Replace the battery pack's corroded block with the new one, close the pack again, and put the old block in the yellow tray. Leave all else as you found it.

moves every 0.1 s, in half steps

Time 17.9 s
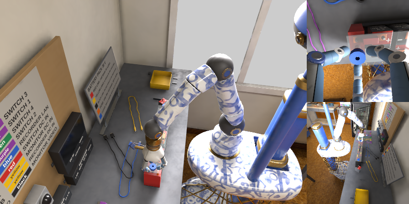C542 R506733395500600500569500572036t500474646i522513647m478513646e563619424

R500500500500482500500i496497500
R500500500500464500500t500504500i495497500m504498500
R500500502500430500500t500501500i498499499m502499499
R500500502500400498500t500504498i494497497m507497497
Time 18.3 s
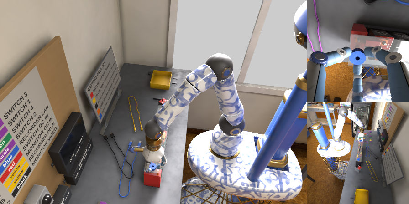C542 R506733395499600500545500589029t500478647i518511647m480511647e563619425

R500500500500388498500t500507497i491493495m510495495
R500500498498386498500t500509496i490492494m511494495
R502498500498382498500t500510496i489491494m511493495
R502498500500384500500t500511495i488490493m512492494
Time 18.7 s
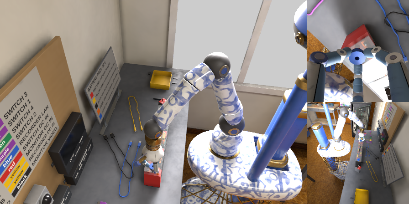C542 R506733395500600499462501592026t500479646i517511646m482511646e561620428

R502498500500384500500t500512495i487490493m513491494e490504522
R502498500500384498500m512491494
R502498500500382498500t500511495
R502498500500384498500
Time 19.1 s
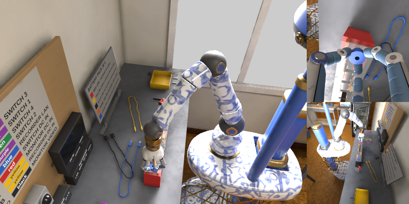C542 R506733395500600500405500530025t500479646i517510646m483511646e559621433

R502498502500384498500
R502500502500386498500e485508529
R502500502500384498500
R500498502500384498500
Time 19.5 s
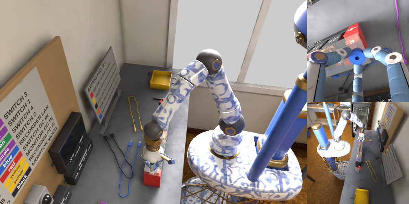C542 R506733395500600500415500447025t500479646i517510646m483511646e556623438

R500500502500384498500i488489493
R500500502500382498500e481518538
R500500502500384498500
R500500502500384498500
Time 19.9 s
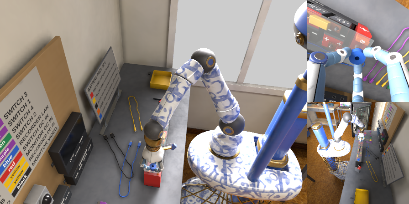C542 R507733395500600501487501401025t500479646i517510646m483510646e552626445

R500500502500384500500e476524543
R498500502500384500500t500512495m511490494
R498500500500386498500
R498500500500384498500
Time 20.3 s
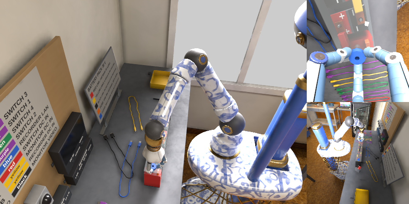C542 R507733395500600501567501426025t500479646i517510646m483510646e547632454

R498500500500382498500
R498500498500384500500e469544541
R498500498498400500500
R498500498498420500500i488488493m510490494
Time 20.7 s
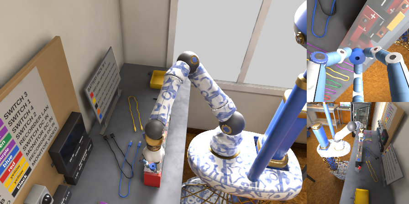C542 R507732395499600500600501499025t500479646i517510646m483510646e541641463

R497500496500450500500
hold
hold
hold
R500500500500500500500
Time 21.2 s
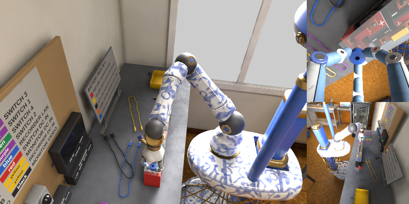C542 R507732395499600500598501521025t500479646i517510646m483510646e540643465

hold
hold
hold
R500500500500500500500
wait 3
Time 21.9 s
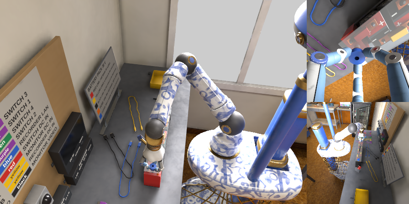C542 R507732395499600500598501522025t500479646i517510646m482510646e540643465

R498500498500512500500t500509496i492492495m507493496
R497500496500524500500t500503499i498498499m502498499
R497500496500538500500t500499500i500501500m499500500
R498500498500554500500t500498500i501501500m498500500
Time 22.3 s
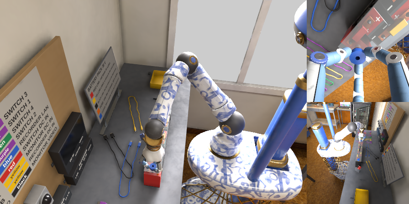C542 R507732395500600500600500500028t500478646i519511646m482512646e541641463

R500500498500580500500t500497500
R500500498500602500500t500497500i501501500m498499500
R500500500500610502500m498500500e524464465
R500500502500610502500i501501499
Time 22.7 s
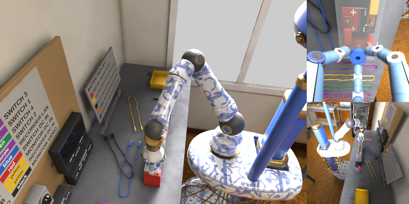C542 R507733395499600500574501432033t500475646i521512647m480512646e545634456

R500498502500612500500
R500498500500614500500i502501500
R500498500500614500500m499501500
R500498502500614500500
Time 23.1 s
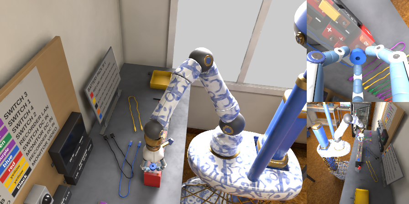C542 R507733395500600500497500400035t500475646i522512646m478512646e551627447

R500500502500612500500t500499500m499501500
R500500500502612500500i501501500e516486468
R500498500502614502500m499500500
R500498502500612502500
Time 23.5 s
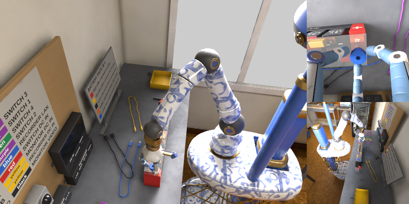C542 R507733395500600501423501436037t500474646i523513646m478513646e555623440

R500500500500612502500
R500500500500614500500
R500500500500612500500
R500498502500612502500e511494484
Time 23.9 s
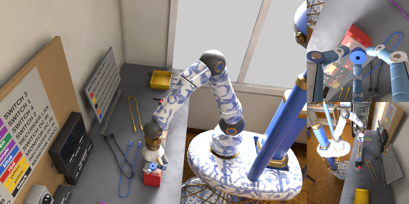C542 R507733395501600500401501516037t500474646i523513646m477513646e559621434

R500498500500612502500
R500500500500610500500
R500500500500612500500
R500500502500614502500
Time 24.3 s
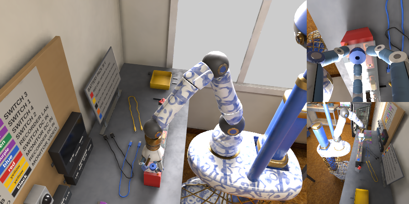C542 R506733395500600499446501584037t500474646i523513646m477513646e561620430

R502500500500614502500
R500498500500614502500
R500498500502614500500
R500500500502610500500
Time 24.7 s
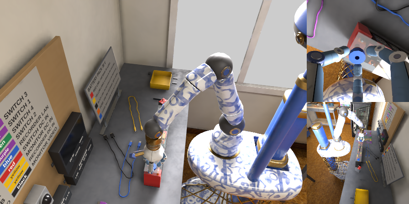C542 R507733395500600500528500596037t500474646i523513646m477513646e563619426

R500500500500598502500
R500500500500580502500
R500498500500548500500
hold
